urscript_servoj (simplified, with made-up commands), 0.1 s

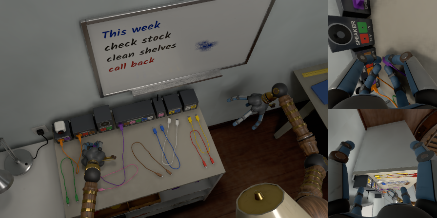R joints 60 57 -68 77 81 -91 -115, 744 -404 94, 9 49 -87, -59 73 35, 195, tips 0 -110 179, 109 0 179, 0 109 179, -109 0 179. L joints 81 54 -97 96 39 -37 63, 805 473 33, 79 -9 -61, -51 -65 -56, 22, tips 0 23 178, 17 0 175, 0 -18 176, -23 -1 178. Torso joints 297. Base. Camera 67 357 1755, 44 -17 -88, -29 -96 4
right: servoj([1.0549, 1.0006, -1.1807, 1.3506, 1.4179, -1.5941, -2.0100])
right: rq_move(0)
right: set_thumb([0.000, -0.110, 0.179])
right: set_index([0.109, 0.000, 0.179])
right: set_middle([0.000, 0.109, 0.179])
right: set_ring([-0.109, 0.000, 0.179])
left: servoj([1.4144, 0.9495, -1.6908, 1.6684, 0.6866, -0.6393, 1.1032])
left: rq_move(227)
left: set_thumb([0.000, 0.023, 0.178])
left: set_index([0.017, 0.000, 0.175])
left: set_middle([0.000, -0.018, 0.176])
left: set_ring([-0.023, -0.001, 0.178])
set_torso([0.297])
set_base([0.000, 0.000, 0.0000])

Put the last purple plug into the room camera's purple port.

left: servoj([1.4162, 0.9596, -1.6787, 1.6896, 0.6950, -0.6608, 1.1073])
left: rq_move(229)
left: set_thumb([0.000, 0.020, 0.177])
left: set_index([0.018, 0.000, 0.176])
left: set_middle([0.000, -0.019, 0.176])
left: set_ring([-0.018, 0.003, 0.176])
set_base([0.000, 0.000, -0.0003])
